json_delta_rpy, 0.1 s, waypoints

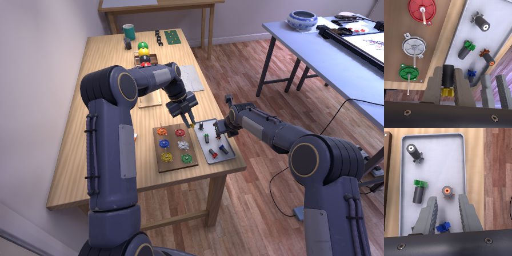R 634 185 74, 35 35 -87, 71 -71 0, 29. L 583 306 112, 0 -38 -93, 79 -57 24, 15. Camera 46 37 723, 62 30 -73, 44 -90 0

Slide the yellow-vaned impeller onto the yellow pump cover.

{"right": {"position": {"x": 0.1, "y": 0.3, "z": 0.1}, "rotation": {"roll": 0.1, "pitch": -0.1, "yaw": -0.5}}, "left": {"position": {"x": -37.0, "y": 16.0, "z": 12.5}, "rotation": {"roll": -9.7, "pitch": 8.8, "yaw": 5.2}, "grip": 0.00}}
